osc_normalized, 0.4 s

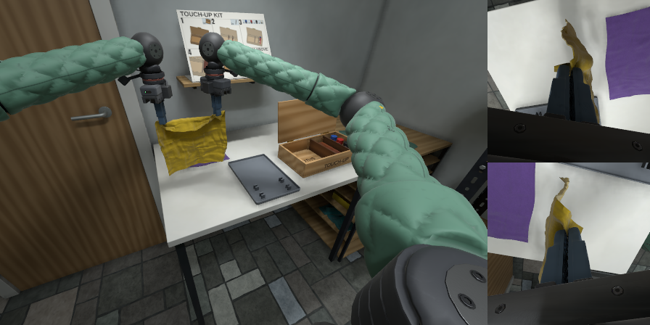R 790 -392 281, 0 0 -100, -97 -25 0, 2. L 825 -200 279, 0 0 -100, 82 -57 0, 2. Base. Head -35 32. Camera 137 -57 523, 69 -48 -54, -57 -82 0

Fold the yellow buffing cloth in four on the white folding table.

[0.069, -0.017, -0.148, -0.018, 0.005, 0.008, 1.00, 0.066, -0.014, -0.137, 0.000, 0.000, 0.000, 1.00, 0.000, 0.000, 0.000, 0.000, 0.000]
